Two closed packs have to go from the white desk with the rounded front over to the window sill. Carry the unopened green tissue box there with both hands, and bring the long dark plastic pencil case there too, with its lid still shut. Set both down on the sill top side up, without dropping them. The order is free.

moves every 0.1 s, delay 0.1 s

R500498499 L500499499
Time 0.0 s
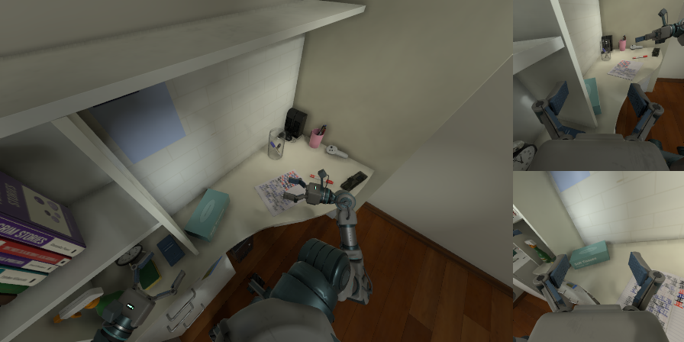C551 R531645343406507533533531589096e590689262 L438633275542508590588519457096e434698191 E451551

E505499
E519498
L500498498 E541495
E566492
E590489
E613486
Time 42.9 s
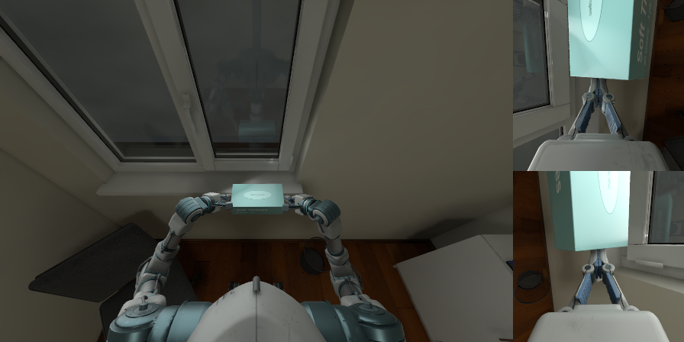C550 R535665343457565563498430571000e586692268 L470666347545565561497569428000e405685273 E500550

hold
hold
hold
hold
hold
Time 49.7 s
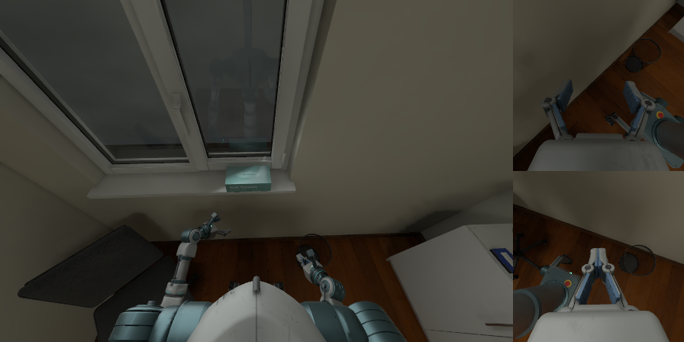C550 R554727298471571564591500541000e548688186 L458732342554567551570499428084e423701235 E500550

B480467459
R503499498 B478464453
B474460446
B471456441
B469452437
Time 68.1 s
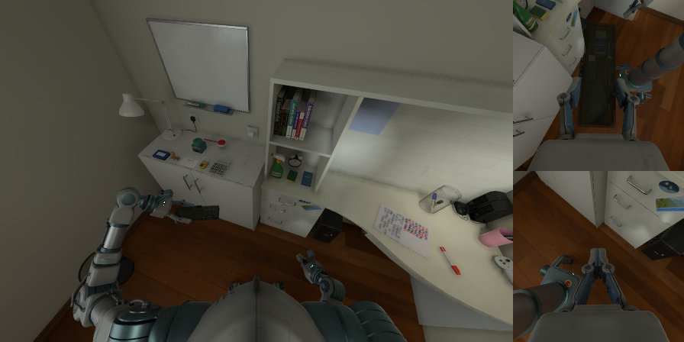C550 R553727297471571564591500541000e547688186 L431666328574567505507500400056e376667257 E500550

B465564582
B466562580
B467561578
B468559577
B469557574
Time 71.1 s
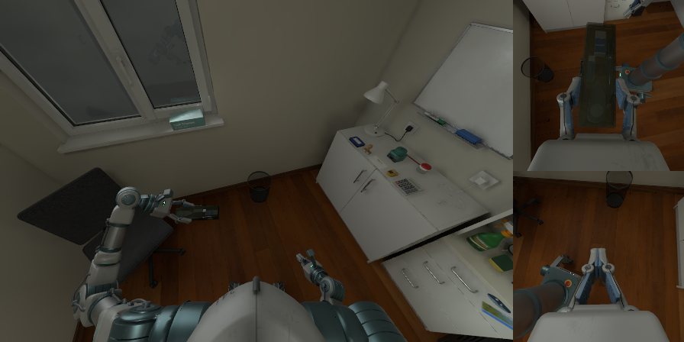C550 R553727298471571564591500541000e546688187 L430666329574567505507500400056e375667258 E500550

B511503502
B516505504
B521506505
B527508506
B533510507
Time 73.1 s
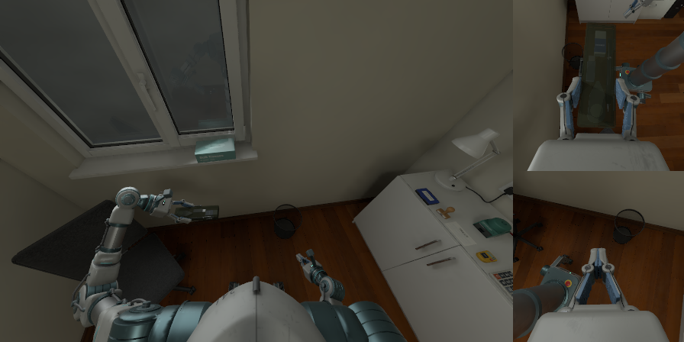C550 R552727298471571564591501541000e545688187 L430666329574567505507500400056e375667257 E500550

B570522515
B568521515
B567520515
B566519514
B563519513
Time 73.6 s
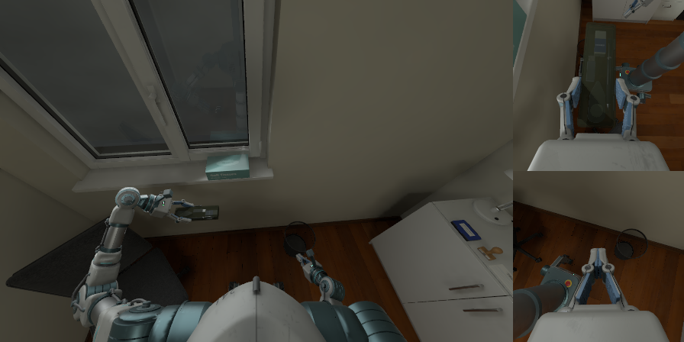C550 R553727298471571564591500541000e546688187 L430666329574567505507500400056e375667257 E500550

B560518513
B557517513
B554516512
B549515511
B545514510
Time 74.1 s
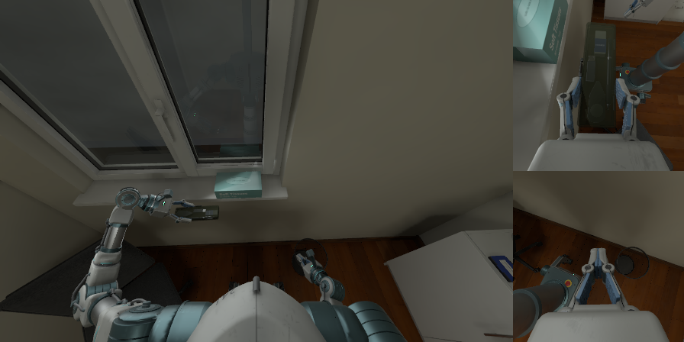C550 R553727297471571564591501541000e546688186 L430666328574567505507499400056e375667257 E500550

B541512508
B536510507
B531509507
B526508506
B520506504
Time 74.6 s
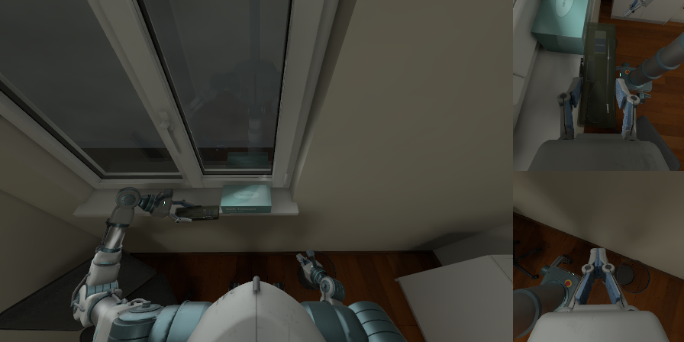C550 R553727297471571564591501541000e547688186 L431666328574567505507499400056e376667257 E500550

B515504503
B510503502
hold
hold
hold
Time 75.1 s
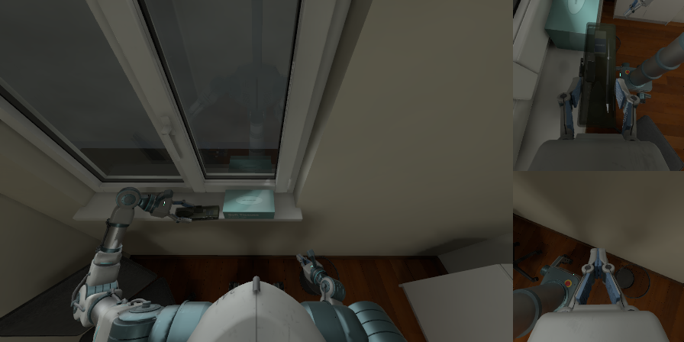C550 R553727297471571564591500541000e547688186 L431666328574567505507499400056e376667257 E500550

hold
hold
hold
hold
hold
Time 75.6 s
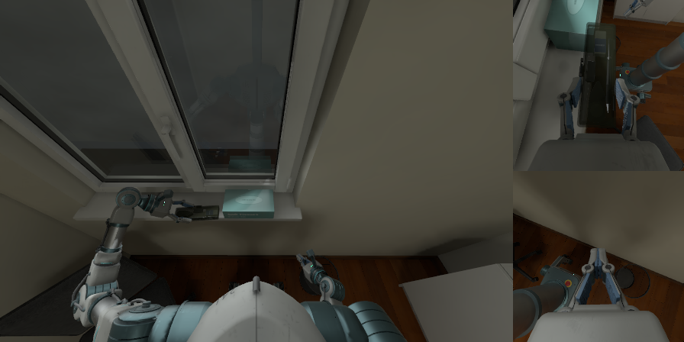C550 R553727298471571564591501541000e546688187 L430666329574567505507500400056e375667257 E500550

hold
hold
L499501504
L496505510
L492510518500499500500
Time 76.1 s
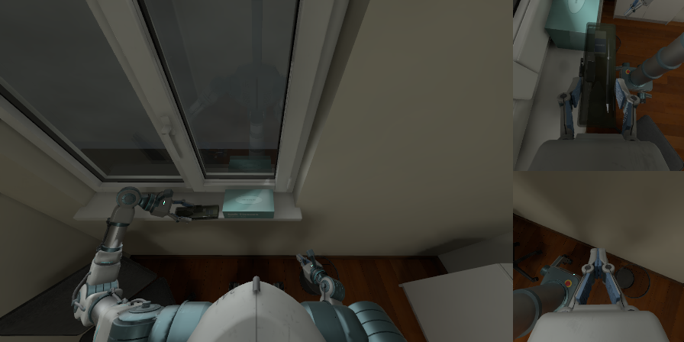C550 R553727298471571564591500541000e546688187 L429667331574567505507499400056e376667259 E500550

L489513525
L488516528500498500500
L488517527501498500500
L490518522501498500500
L493518515
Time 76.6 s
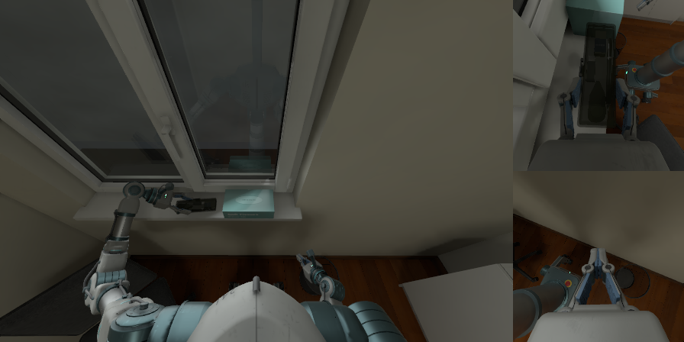C550 R553727298471571564591500541000e546688187 L423677345574567506509499400056e379668266 E500550

L497518508
L500518502
L501514499
L501508499
L501505499
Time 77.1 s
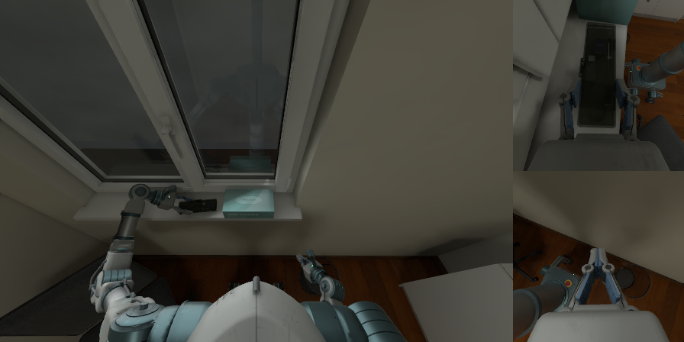C550 R553727298471571564591500541000e546688187 L422686347574567507510500400056e381670266 E500550

L501505499
hold
hold
hold
L501502499500500501520
hold
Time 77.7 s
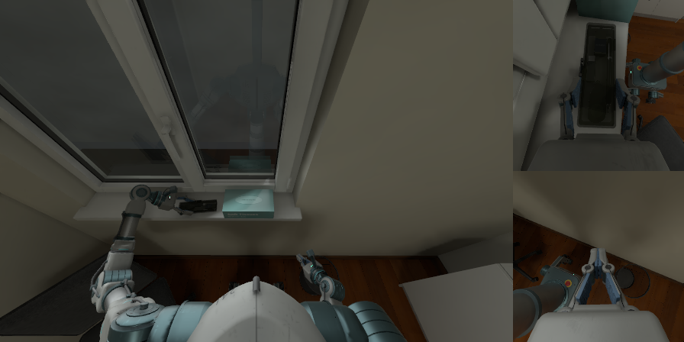C550 R553727298471571564591500541000e546688187 L422687347574567507510500400056e381670266 E500550

hold
hold
hold
hold
L500494498
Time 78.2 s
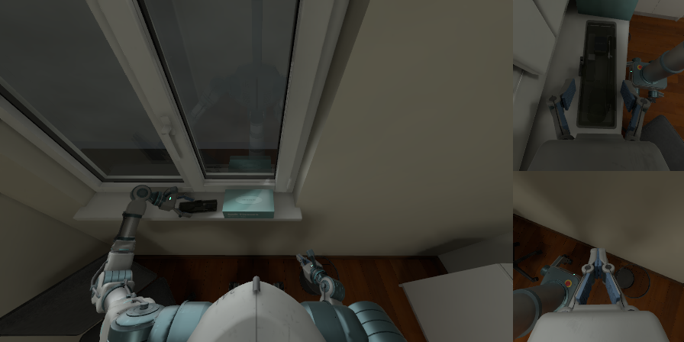C550 R553727298471571564591500541000e546688187 L422688347574567507510500400076e381670266 E500550

L499488498
L497479498
L495470497
L494466489500498500500
L494468477500495501500e487493481
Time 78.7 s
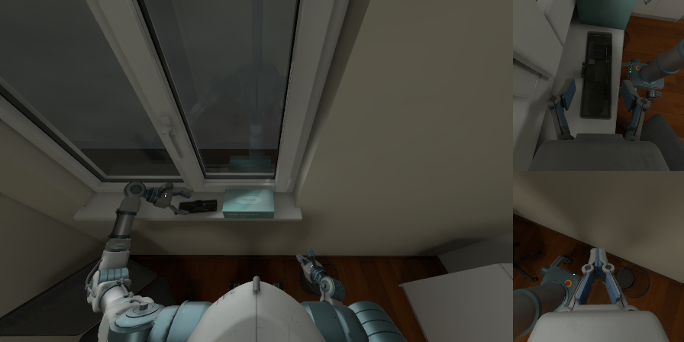C550 R553727298471571564591501541000e546688186 L419676345573568508511500401076e378666265 E500550

L494470466500493501500e485494470
L494472460499492501500e484493464
L493474459499492502500e486493463
L494475460499492502500e491497465
L495478467499494501500
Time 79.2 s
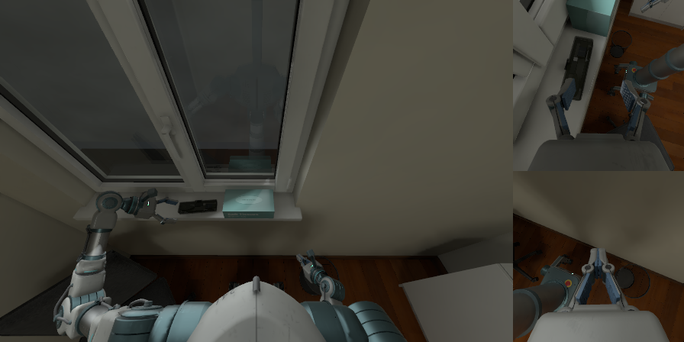C550 R553727298470571564591500541000e546688187 L415662326569570519526500404076e370663247 E500550

L497484476499496501500
L499491486499498500500
hold
L501498498500500500500
hold
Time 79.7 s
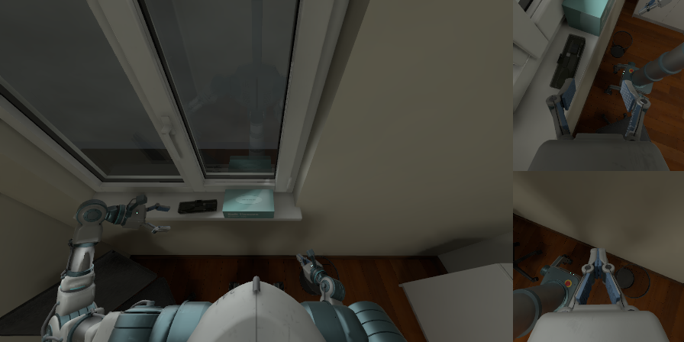C550 R553727298471571564591500541000e546688187 L414658319568570522531500405076e370664242 E500550

L501499499
hold
hold
hold
hold
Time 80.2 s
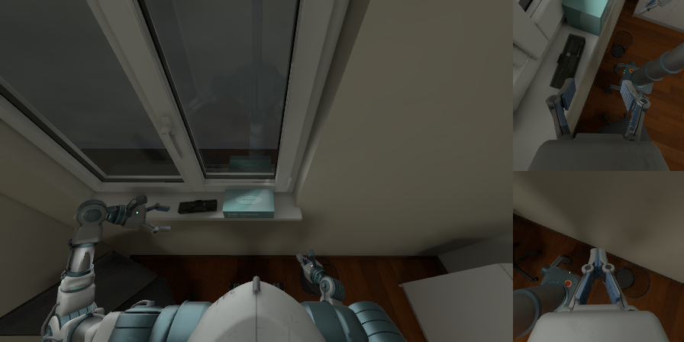C550 R553727298471571564591500541000e546688187 L414658319568571522531500405076e370664242 E500550

hold
hold
hold
hold
hold
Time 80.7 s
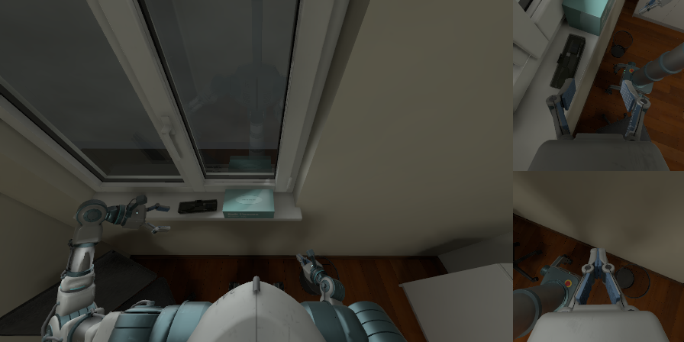C550 R553727298471571564591500541000e546688187 L414658319568571522531500405076e370664242 E500550

done
